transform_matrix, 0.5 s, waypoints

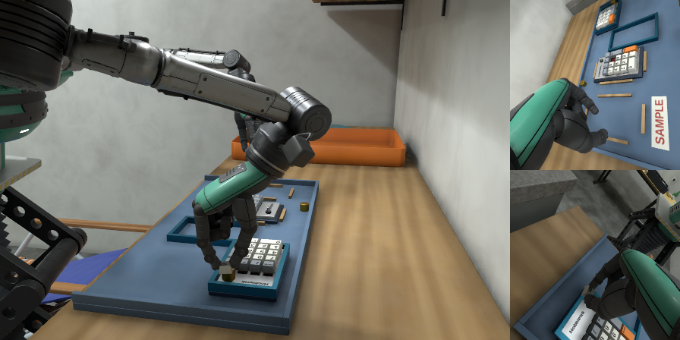R 480 -282 72, 0 1 -100, -100 0 0, 2, tips 15 34 124, 16 58 125, 6 44 66, -10 41 58, -21 40 52. L 529 216 115, 1 0 -100, -34 94 0, 15, tips 15 -26 125, 15 -68 125, 7 -44 74, -10 -40 66, -22 -39 60. Base. Camera 498 -825 347, 4 96 -27, 100 -5 -1
right matrix: 0.005 -1.000 0.004 0.480 -1.000 -0.005 0.006 -0.282 -0.006 -0.004 -1.000 0.072; gripper: 0.002; thumb: 0.015 0.034 0.124; index: 0.016 0.058 0.125; middle: 0.006 0.044 0.066; ring: -0.010 0.041 0.058; little: -0.021 0.040 0.052
left matrix: -0.939 -0.345 0.009 0.529 -0.345 0.939 0.003 0.216 -0.009 0.000 -1.000 0.115; gripper: 0.015; thumb: 0.015 -0.026 0.125; index: 0.015 -0.068 0.125; middle: 0.007 -0.044 0.074; ring: -0.010 -0.040 0.066; little: -0.022 -0.039 0.060
base: 0.000 0.000 0.000

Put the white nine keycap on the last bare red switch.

right matrix: 0.785 -0.619 -0.006 0.492 -0.619 -0.785 0.006 -0.184 -0.009 -0.001 -1.000 0.090; gripper: 0.000; thumb: 0.018 0.047 0.120; index: 0.018 0.045 0.121; middle: 0.006 0.044 0.063; ring: -0.010 0.042 0.056
left matrix: -0.938 -0.346 0.011 0.529 -0.346 0.938 0.003 0.217 -0.012 -0.001 -1.000 0.115; gripper: 0.016; thumb: 0.015 -0.026 0.124; index: 0.015 -0.068 0.126; little: -0.021 -0.039 0.059
